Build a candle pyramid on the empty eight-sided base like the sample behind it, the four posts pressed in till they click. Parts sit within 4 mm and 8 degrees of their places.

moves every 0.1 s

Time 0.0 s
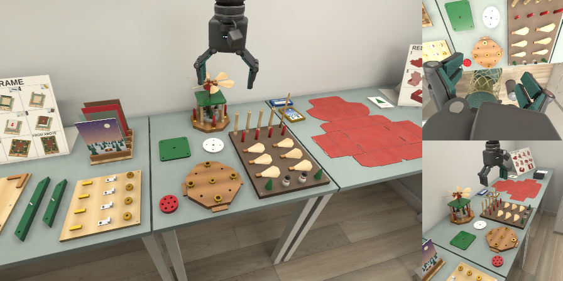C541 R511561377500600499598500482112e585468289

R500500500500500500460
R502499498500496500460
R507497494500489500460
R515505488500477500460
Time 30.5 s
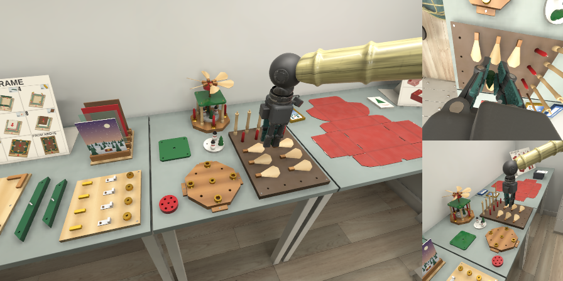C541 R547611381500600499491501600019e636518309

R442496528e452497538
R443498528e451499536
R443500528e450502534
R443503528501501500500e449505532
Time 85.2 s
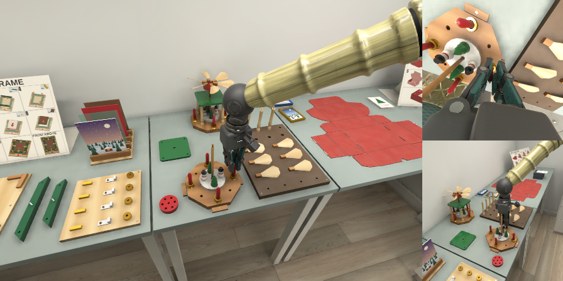C541 R519626366499600498594501534011e609504319

hold
hold
R499501500500500500510
R499501500500500500509
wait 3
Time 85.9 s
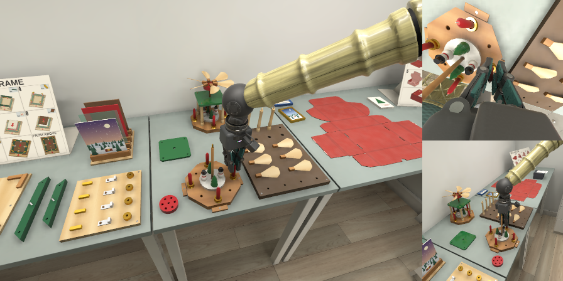C541 R519626366500600498594501534011e609504319

hold
hold
hold
R500494500
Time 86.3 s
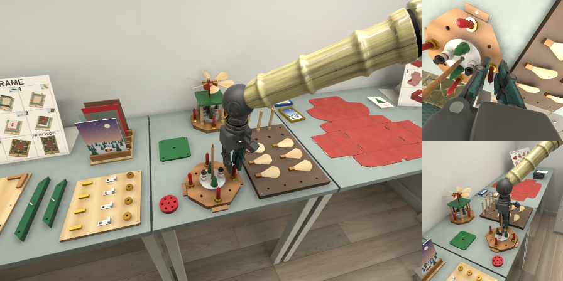C541 R519626366499600498594501534020e609504319

R501486500
R501475502e508494490
R501465507e509493488
R502461520e505494492
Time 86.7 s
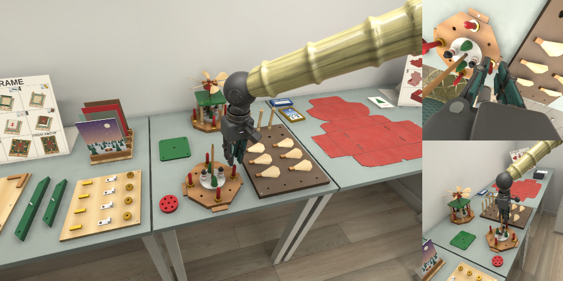C541 R519616368499600498594501534020e611501316

R504463538e500498499
R505470552e494504508
R506477559e490509514
R507482562e486513518
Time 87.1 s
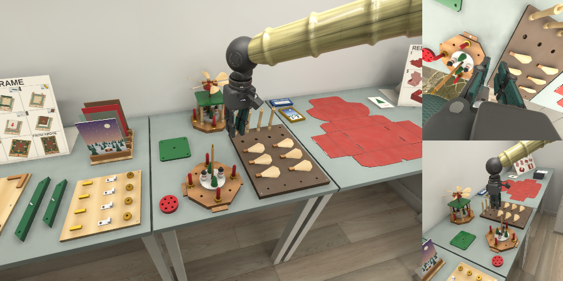C541 R522602388499600498594502534020e610503318

R506487562501500499500e483516521
R506493562e480518523
R506499561e478520524
R505506551e481520522
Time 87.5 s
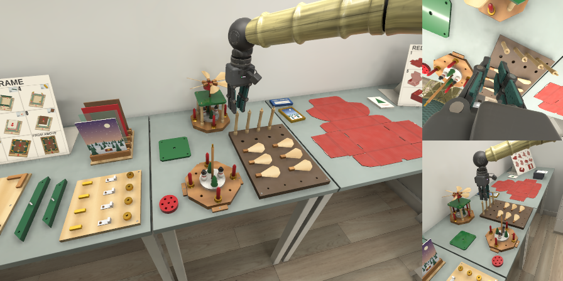C541 R525598414500600498594501534020e601511328

R503511535e486517517
R502513520502500499500e492511510
R501511508
R500507502
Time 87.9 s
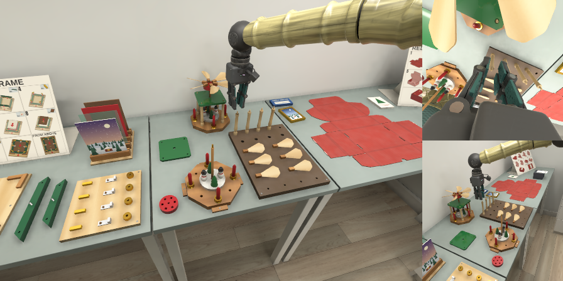C541 R526603424500600498594500534020e597516333

R499504500
hold
hold
hold
hold
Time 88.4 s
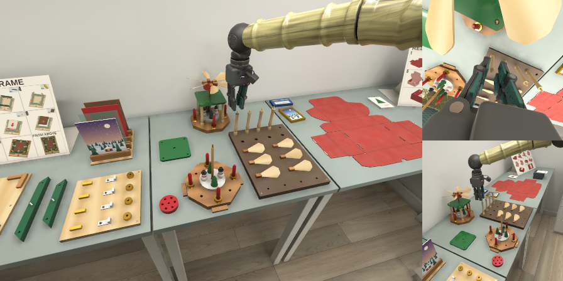C541 R526604424500600499594500534020e597516333

R501508499
R501514499
R501513500500499501500
R500508500
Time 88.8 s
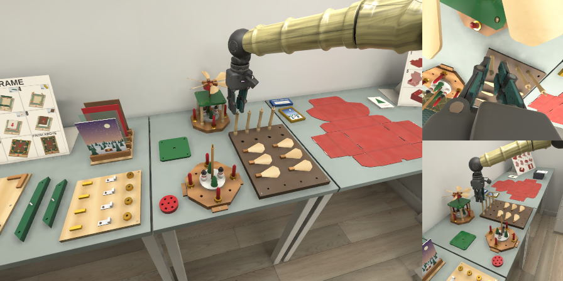C541 R526609424500600499594500534020e598518334

R500504500
R500502500
hold
R500500500500500500480
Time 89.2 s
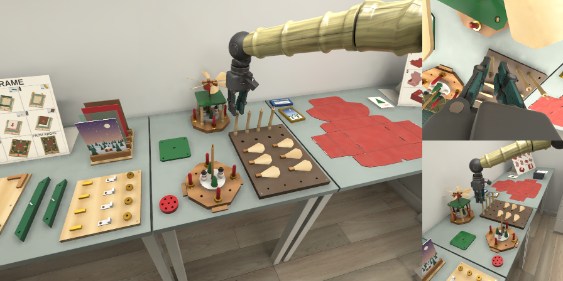C541 R526610424499600499594501535020e598519334

hold
hold
hold
hold
hold
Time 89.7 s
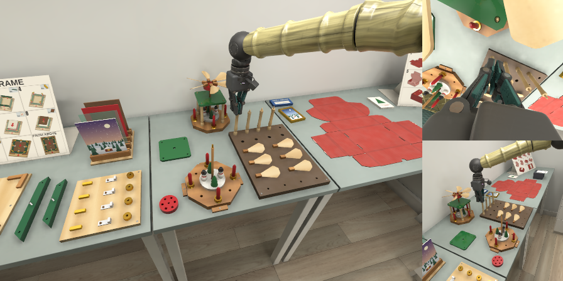C541 R526610424499600499594501535004e598519334

R499492499
R499483499e501494496
R497472495e501489493
R495465489e501483489
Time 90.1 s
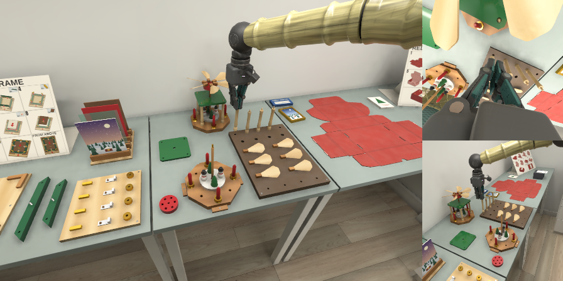C541 R525601423499600499594501535004e598516332

R490458477e502475483
R485453467e503470479
R482455460500501499500e503469477
R480459456e503470476
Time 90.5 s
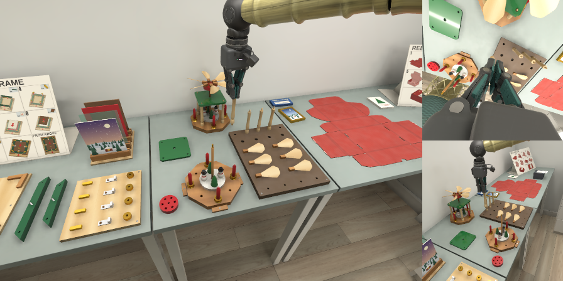C541 R519582409500600500594500534004e600504324

R479463454499500500500e502472475
R479465452e502473475
R477468450e501475476
R476471448e499475476
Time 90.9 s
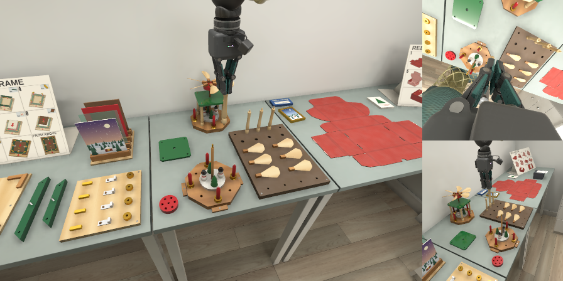C541 R510568388500600500594500534004e600491313

R475476447e498477476
R475480445e497479477
R475487444e496481478
R475495444e495482481
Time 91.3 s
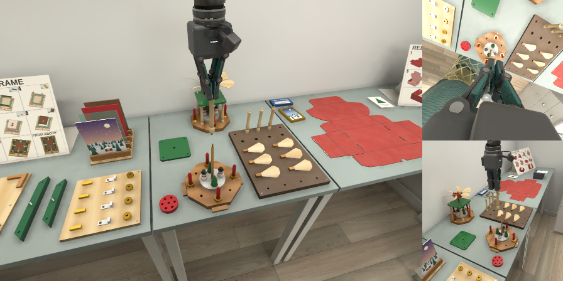C541 R499560364500600500594500534004e599481302

R476510448e494487487
R480526456e492493495
R487544472e492502506
R494556487e491508516
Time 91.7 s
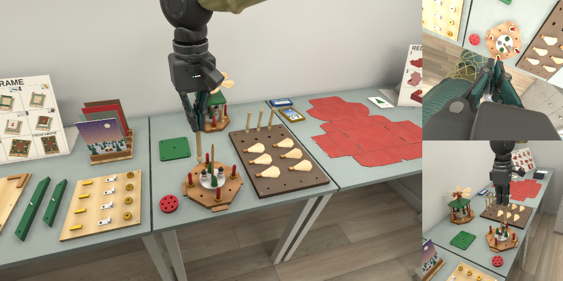C541 R492573349501600500594499534004e596478299

R498563496e491513522
R499561499e489514523
R500552499e489513520
R500541499e491511516
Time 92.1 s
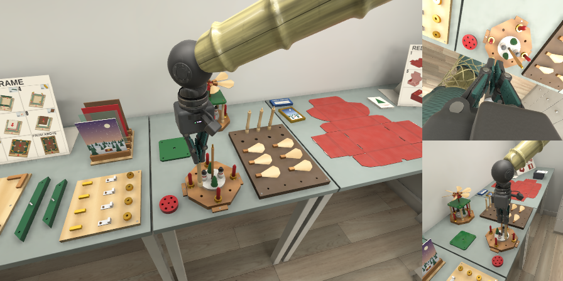C541 R492598348500600499594500534004e591484308

R500527500e493507510
R500516500e495504506
R500508500e498502503
R500504500e498501502
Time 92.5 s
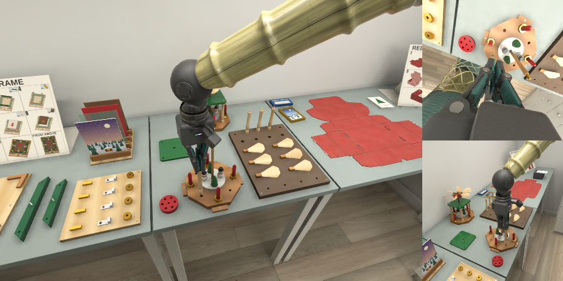C541 R492604348500600499594500534004e589486312

R500502500e499501501
hold
hold
hold
R501503499
